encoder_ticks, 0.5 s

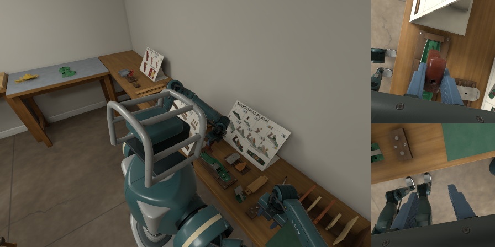R joints 113 68 -115 128 -85 82 -123, 350 -267 1042, -1 0 -100, 0 -100 0, 50. L joints 118 29 -129 103 -78 79 154, 451 204 1037, 0 32 -95, 100 1 0, 23. Torso joints 470. Base. Camera -102 -333 1826, 43 63 -65, 83 -56 0
3337,2819,738,3501,1085,2983,653,50,3394,2373,581,3220,1161,2948,3800,23,470,0,0,2048

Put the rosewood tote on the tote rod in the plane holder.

3338,2819,739,3501,1086,2984,653,50,3318,2403,588,3219,1083,2931,3815,0,469,0,0,2048
